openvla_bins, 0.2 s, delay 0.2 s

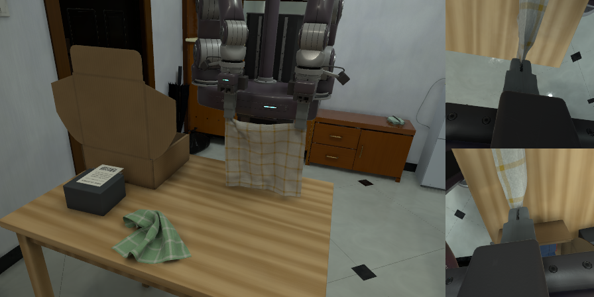R 20 -105 893, -4 91 41, -35 37 -86, 1. L 215 -68 825, -4 92 40, 37 -36 86, 2. Base. Camera 510, 4 -91 -41

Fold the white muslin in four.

124 141 124 128 128 128 0 124 141 123 128 128 128 2 128 128 128
